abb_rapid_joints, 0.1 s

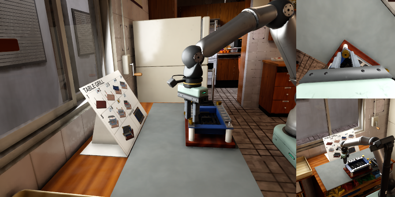R joints -5 24 19 94 -9 63 -14, 533 172 127, 0 0 -100, 65 -76 0, 29. Torso joints 480. Base. Camera 568 865 410, 17 -94 -29, -98 -17 -5
MoveAbsJ [-5.0,24.2,18.8,94.4,-8.6,62.5,-14.4], vmax, fine, tool0;
g_MoveTo 28.7;
Set_torso [480.0];
Set_base [0.0,0.0,0.0];

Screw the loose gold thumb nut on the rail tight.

MoveAbsJ [-1.4,25.1,23.8,94.0,-11.1,63.5,-37.9], vmax, fine, tool0;
Set_base [-0.2,0.0,0.0];
